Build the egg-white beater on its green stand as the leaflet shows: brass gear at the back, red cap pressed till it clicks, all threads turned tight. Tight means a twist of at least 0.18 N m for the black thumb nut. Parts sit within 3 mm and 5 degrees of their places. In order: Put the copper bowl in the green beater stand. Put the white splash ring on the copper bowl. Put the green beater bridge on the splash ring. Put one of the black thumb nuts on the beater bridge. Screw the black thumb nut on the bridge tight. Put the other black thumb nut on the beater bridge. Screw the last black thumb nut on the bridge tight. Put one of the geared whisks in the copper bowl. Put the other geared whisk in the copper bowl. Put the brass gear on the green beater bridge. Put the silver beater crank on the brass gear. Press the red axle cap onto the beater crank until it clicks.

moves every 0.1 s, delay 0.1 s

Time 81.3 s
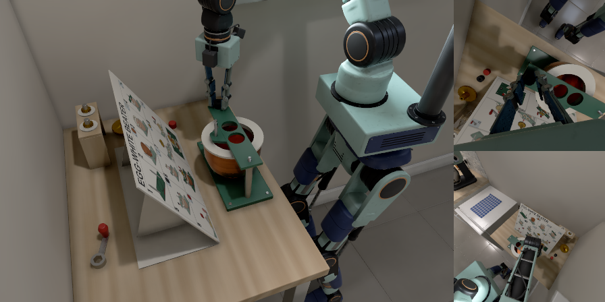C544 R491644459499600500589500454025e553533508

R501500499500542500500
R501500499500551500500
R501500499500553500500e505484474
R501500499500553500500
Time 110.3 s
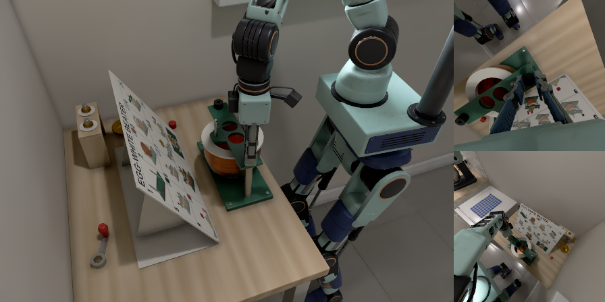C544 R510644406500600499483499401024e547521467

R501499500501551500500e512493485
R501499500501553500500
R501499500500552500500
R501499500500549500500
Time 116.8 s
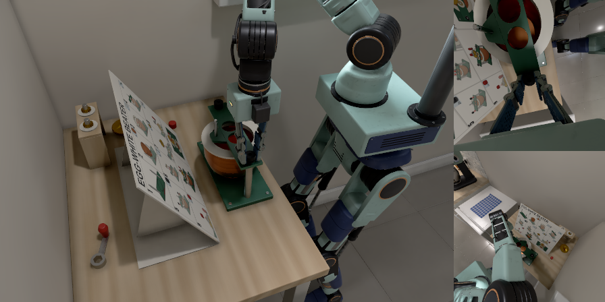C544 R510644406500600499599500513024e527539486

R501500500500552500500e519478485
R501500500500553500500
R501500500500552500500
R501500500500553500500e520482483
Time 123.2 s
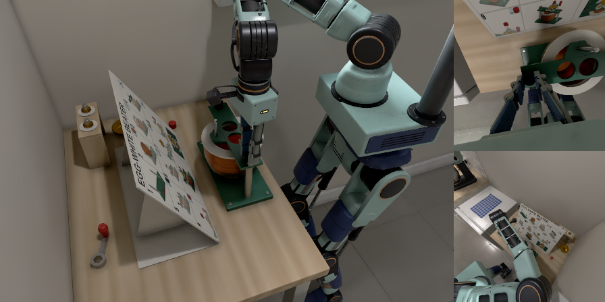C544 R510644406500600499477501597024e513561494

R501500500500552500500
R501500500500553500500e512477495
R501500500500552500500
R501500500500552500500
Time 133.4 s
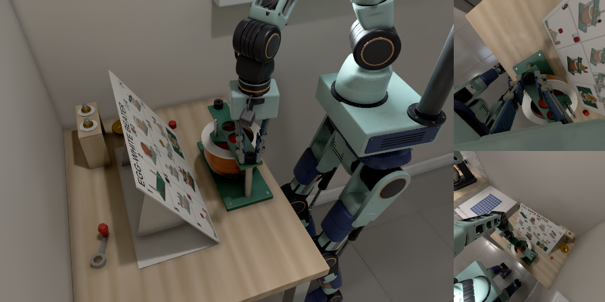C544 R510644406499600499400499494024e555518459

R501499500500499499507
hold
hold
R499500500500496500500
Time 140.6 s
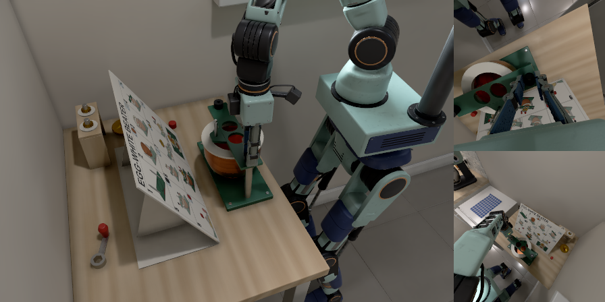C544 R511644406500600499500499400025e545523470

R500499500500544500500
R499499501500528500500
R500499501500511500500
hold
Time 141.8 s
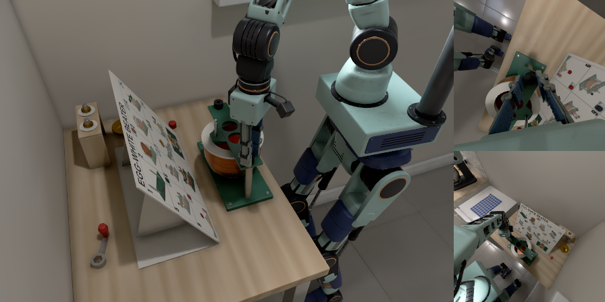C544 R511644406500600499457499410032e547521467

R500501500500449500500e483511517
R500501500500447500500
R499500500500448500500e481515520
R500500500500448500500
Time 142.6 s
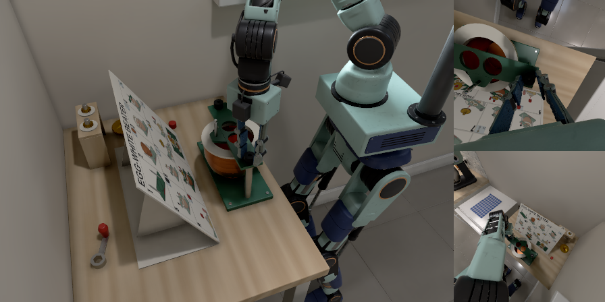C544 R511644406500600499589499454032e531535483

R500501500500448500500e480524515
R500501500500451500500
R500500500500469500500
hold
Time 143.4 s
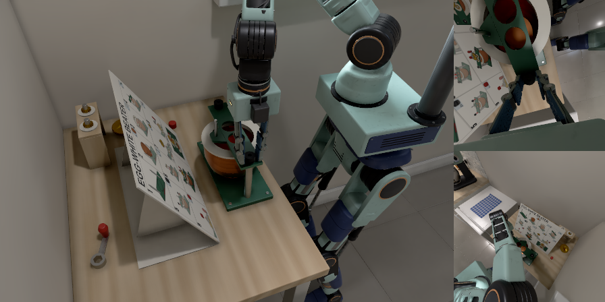C544 R511644406500600499596501528030e525543488

hold
R500500500500504499500
R500500500500520499500e504494496
R501500500500537500500
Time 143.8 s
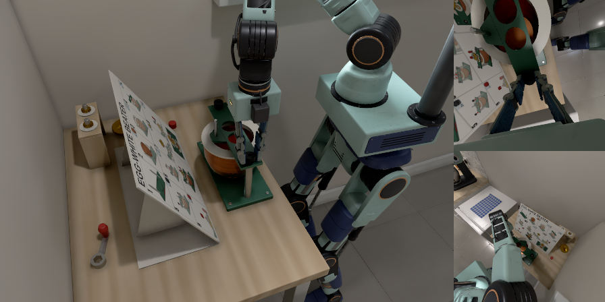C544 R510644406500600499597500523026e525542487

R501500500500545500500e516480488
R501499500500547500500
R501499501500548500500e518480485
R501499500500548500500
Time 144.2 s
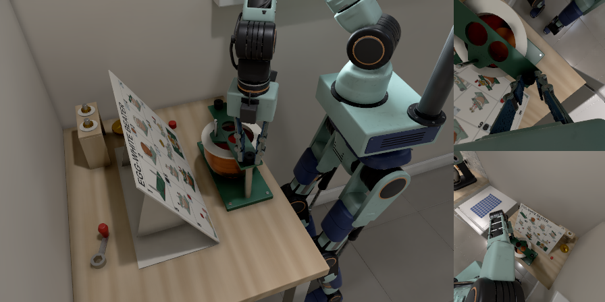C544 R510644406500600499591499458026e532533482

R500499500500547500500
R500499500500547500500e518484484
R500499500500547500500
R500499500500548500500
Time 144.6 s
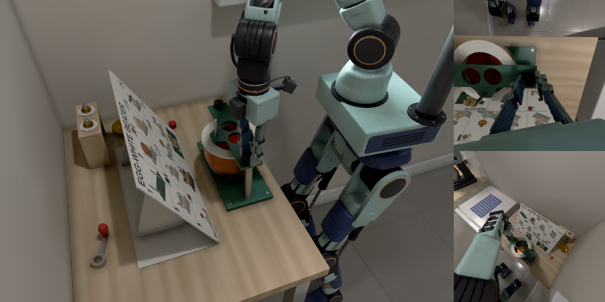C544 R510644406500600499543499410026e540526475

R500499500501547501500e518488483
R500499500501543501500
R500499500500528500500
hold
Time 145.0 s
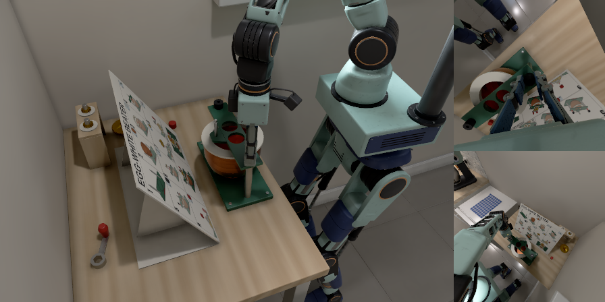C544 R511644406500600500480500402026e546522468

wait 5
R500498501
hold
hold
R500498501500501500510
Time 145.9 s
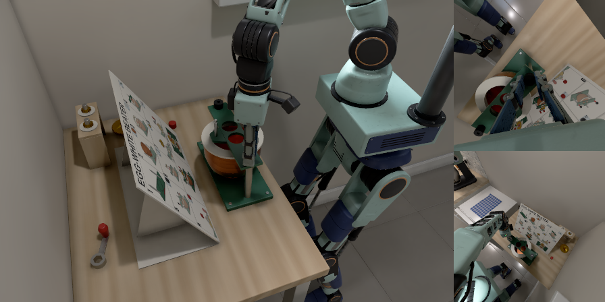C544 R511644406500600499477499403025e546522469

R500498501500501500507
hold
R500499500
R500501499500488500500
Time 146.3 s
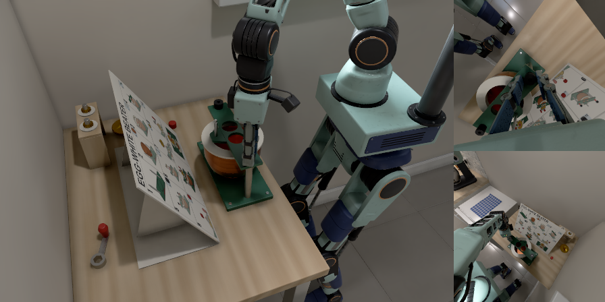C544 R511643407500600499476499403032e547522469

R500501500500467500500e488507511
R500500500500453500500
R500500500500448500500e480514520
R500500500500447500500
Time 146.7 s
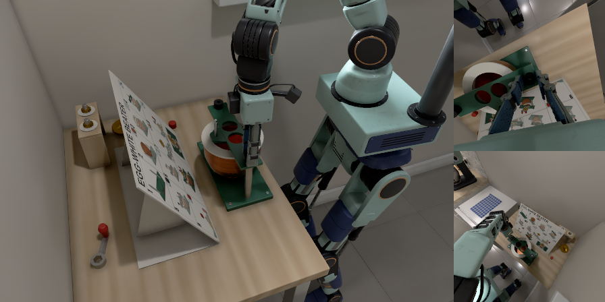C544 R511644406500600499535499406032e540526475

R500500500500447500500e479519520
R500500500500448500500
R500500500500448500500e479522518
R500500500500448500500
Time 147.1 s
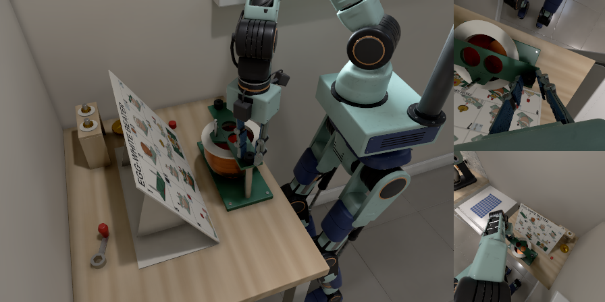C544 R511643406500600499591500459032e532534483

R500501500500447500500
R500501500500447500500e480524514
R500500500500448500500
R500500500500459500500e486520509
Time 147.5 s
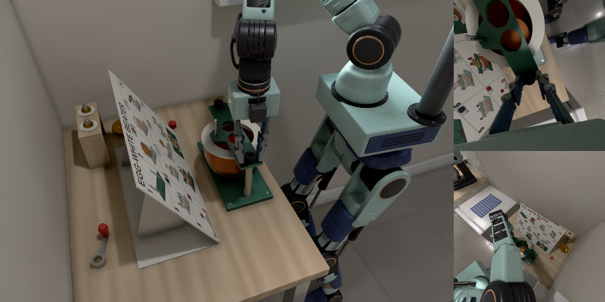C544 R511644407500600499593500537032e523545489

R500500500500481501500
hold
hold
R500500500500501500468
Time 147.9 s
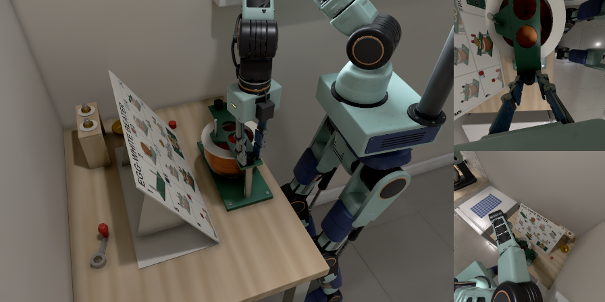C544 R511644407499600499585501552032e522547490

hold
hold
hold
hold
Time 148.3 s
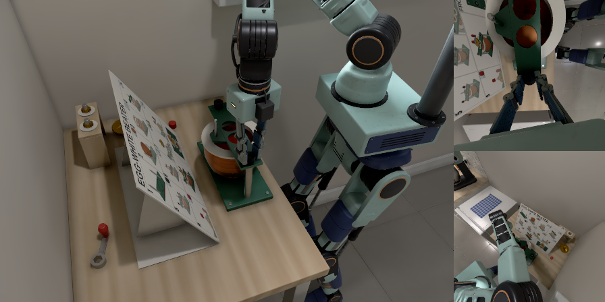C544 R510644407499600499586501551025e522547490

hold
R501500500500510499500
R501500500500529499500
R500500500501543500500e513481490
R501500500500547500500
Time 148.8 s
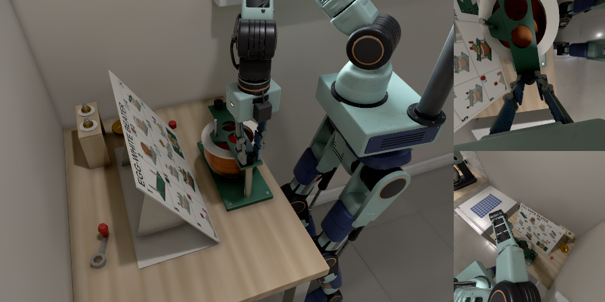C544 R510644406500600499597500526026e525542487

R501500501500547500500
R501500501500547500500e516480488
R501500501500547499500
R501500500500547499500
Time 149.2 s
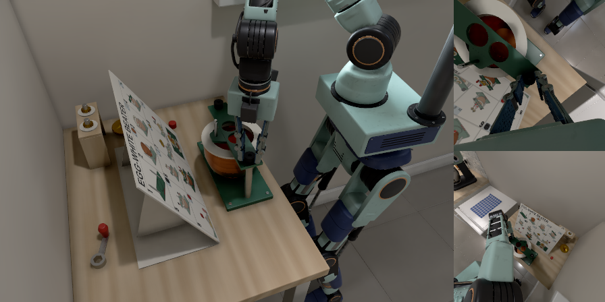C544 R510644406500600499591500458026e532533482

R500500500500547500500
R500500500500548501500e520482483
R500499500500547501500
R499499500501548501500
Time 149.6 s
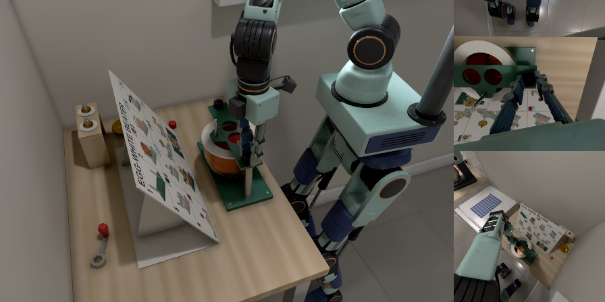C544 R511644407501600499543499410026e540526475

R499499500501537501500e514490486
R499499500500518500500
hold
hold
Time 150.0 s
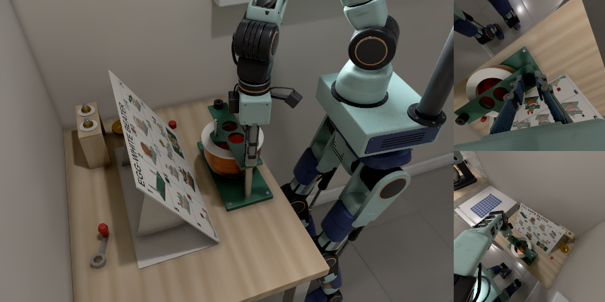C544 R511644406500600499501499400024e543524471

R500498501500499501508
hold
hold
R500499500
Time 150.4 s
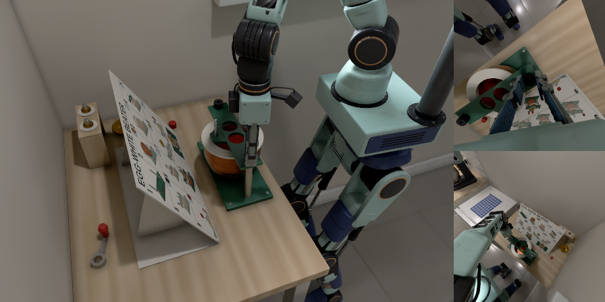C544 R511644407500600499502499400032e544523471

R500501499500496500500
R500501499500478500500
R500500500500459499500
R499500501500450500500e479516520
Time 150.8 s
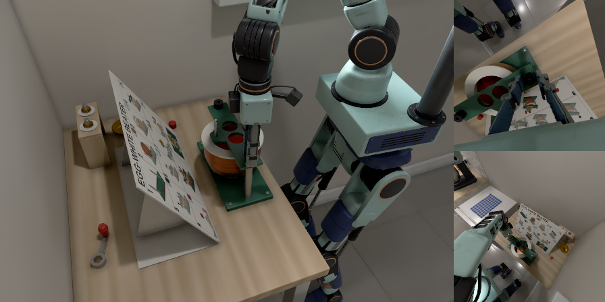C544 R511644406500600499524499403032e541526474

R500500501500448500500
R500500500500448500500
R500500499500448500500e479522517
R500500500500448500500
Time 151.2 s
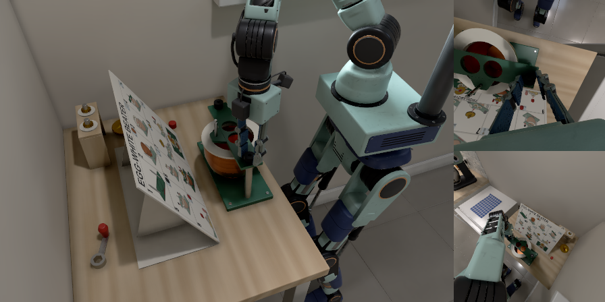C544 R511643406500600499585500447032e532534483

R500500500500447500500e480525515
R500500500500448500500
R500501500500449500500e481524511
R500500500500448500500
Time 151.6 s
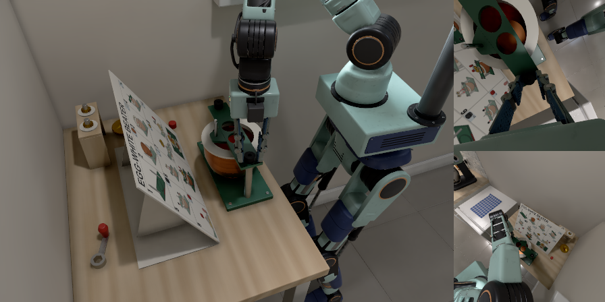C544 R511643407500600499597500524032e523545489

R500500500500452500500e485523508
R500500500500470501500
R500501500500490501500
hold
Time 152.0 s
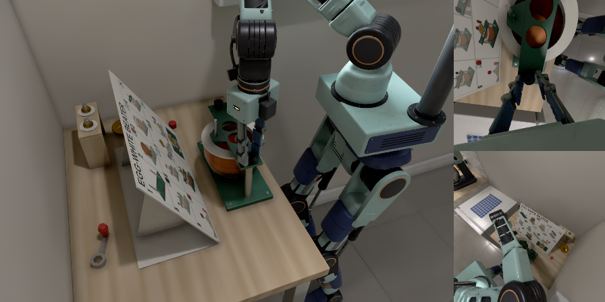C544 R510644407500600499570501572032e520551492

R500500499501500500468
hold
R500500500
hold
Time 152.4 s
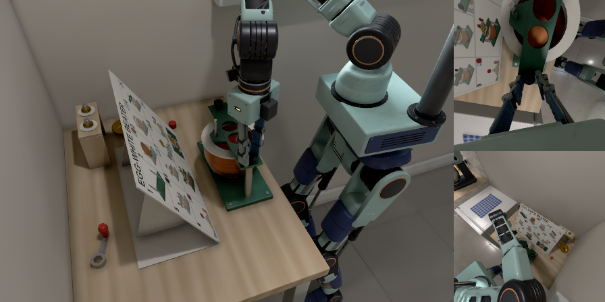C544 R511644406500600500569500572025e519550491

hold
hold
R500500501500503500500
R500500501500519500500
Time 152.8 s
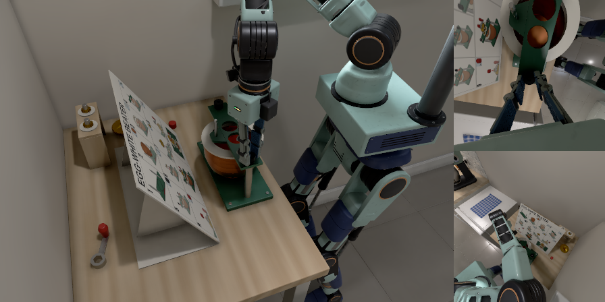C544 R511644406500600500570500572024e520550491

R500500501500537500500e510485495
R501500500500547500500
R501500500500548499500
R501500500500548500500e516479490
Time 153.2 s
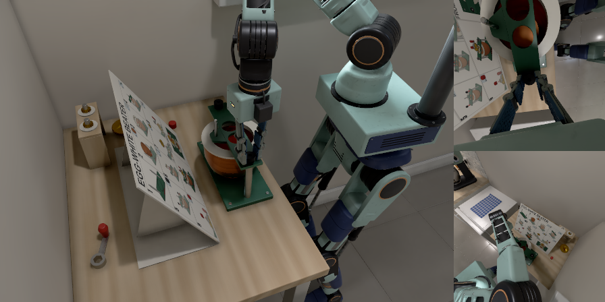C544 R510644406500600500596500526026e525542487

R501500501500547500500
R501500501500546500500
R501500500500547500500e518480487
R500499499500546500500
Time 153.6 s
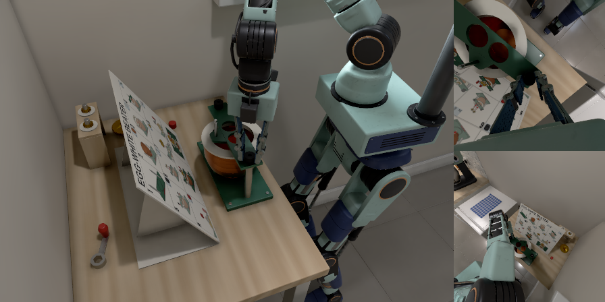C544 R511644407500600500591500458026e532534482

R500499499500548500500
R500499500500547501500e519482484
R500498500500544501500
R500499500499528500500
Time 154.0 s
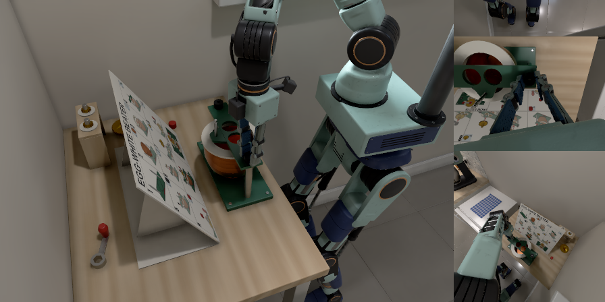C544 R511644407500600500544500410026e539527475

R500499500500511501500
hold
hold
R499498500500500500510
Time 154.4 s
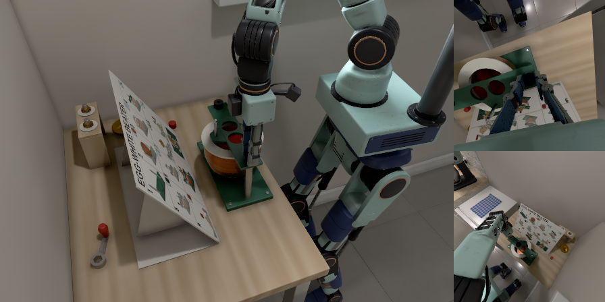C544 R511644406500600499527499404025e541526474

R499498500500500500506
hold
hold
R501501500500496500500
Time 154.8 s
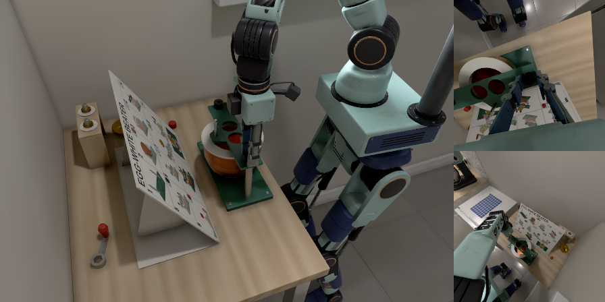C544 R510643406500600499527499404032e541525474

R501501500500478500500
R500500501500459500500e482515516
R499500500500449500500
R499500500500448500500e478521518
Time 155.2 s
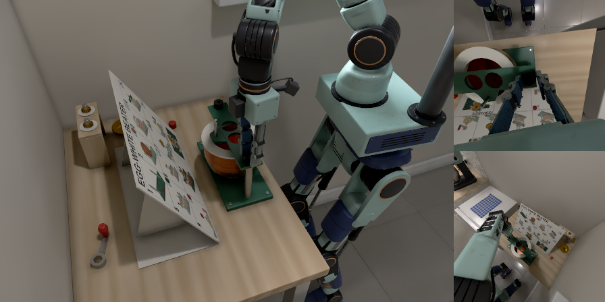C544 R511644407500600499564499423032e535531480

R500500500500448500500
R500500500500448500500e480523515
R500501500500448500500
R500501500500449500500e481524512
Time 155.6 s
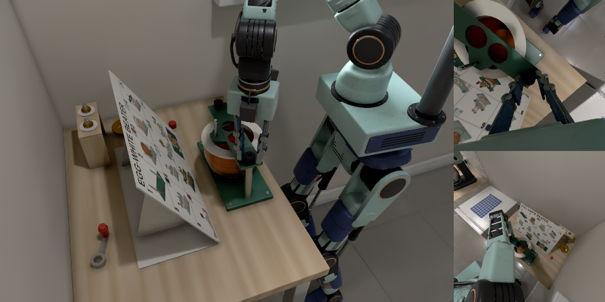C544 R511644406500600499600500491032e527540487

R501500500500447500500
R500500500500447501500e483525510
R500500500500448501500
R500500500500452500500
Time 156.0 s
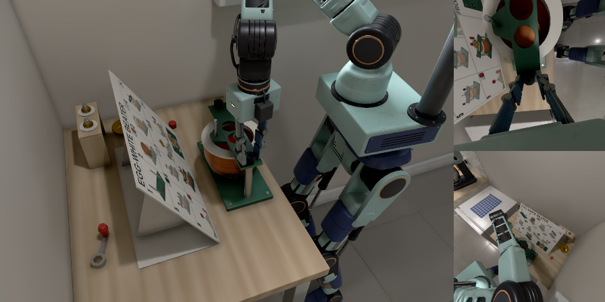C544 R511644407500600499576501565032e519551492

R500500500501470500500e491515503
R500500499
R500500499500499500500
R500500500500500500468
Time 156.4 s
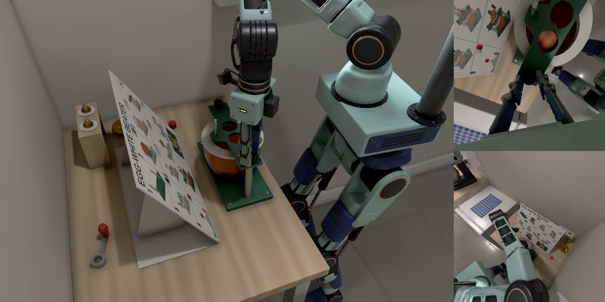C544 R511643406500600499548501588032e517555492

hold
hold
hold
R500500500500504500500
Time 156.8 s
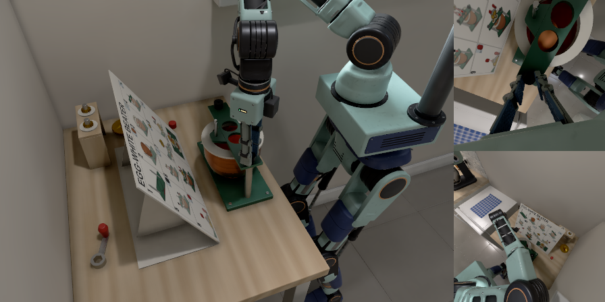C544 R511643406500600499548501588026e517555492

R500501500500520500500
R500501500500537500500
R501500500500545500500e512480494
R500500500500546500500
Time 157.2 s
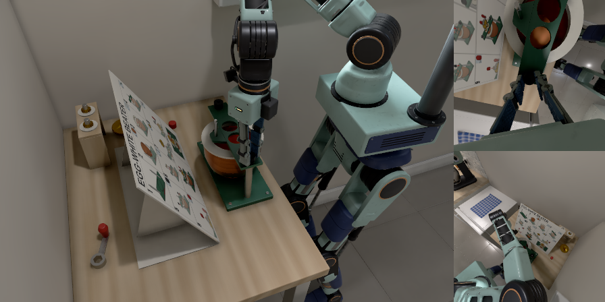C544 R511644406499600499577501564025e521548490

R500500501500547499500
R500500501500548500500e516479491
R501500501500547500500
R501500501500546500500
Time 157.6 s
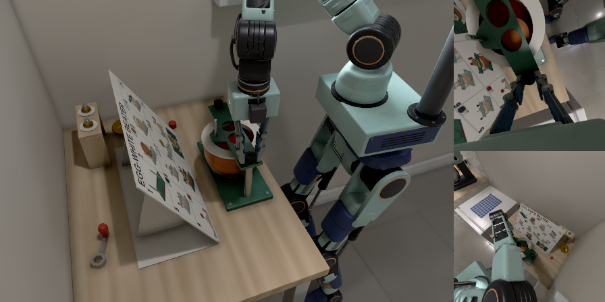C544 R510644406500600499600500500025e527539486

R501499500500547500500e517479487
R501499500500547500500
R500499500500547500500
R500499500500544500500e518484486
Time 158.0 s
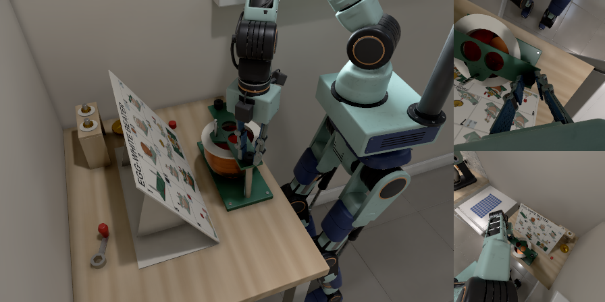C544 R511644407500600500577500436025e535531479

R500498499500528500500
R500498500
R500498500500502501500
hold
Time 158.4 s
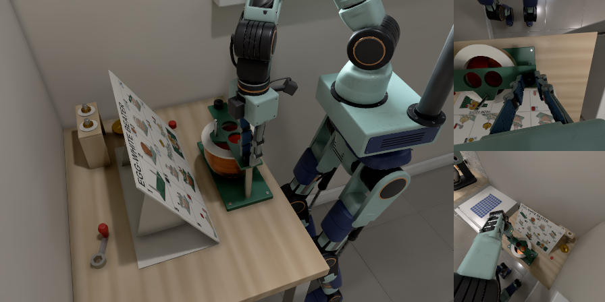C544 R511644407501600500552499415025e537529477

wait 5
R500497500
hold
hold
R500497500500500500510
R500497500500500500507
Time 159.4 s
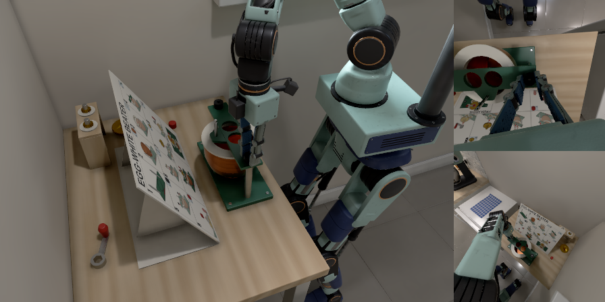C544 R511644407500600499552500414025e538529477

hold
hold
R500501500500489500500
R500501500500468500500
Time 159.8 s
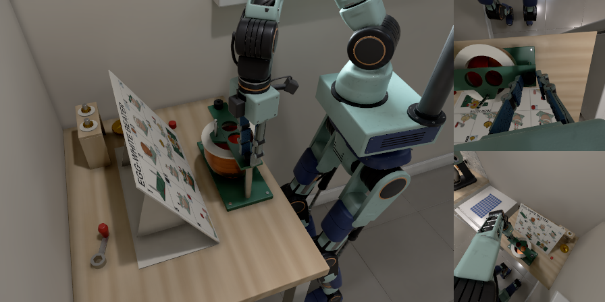C544 R510643406500600499553500416032e537529478

R500501501500453500500e480519517
R500500501500449500500
R500500500500447500500e478524517
R500500499500448500500
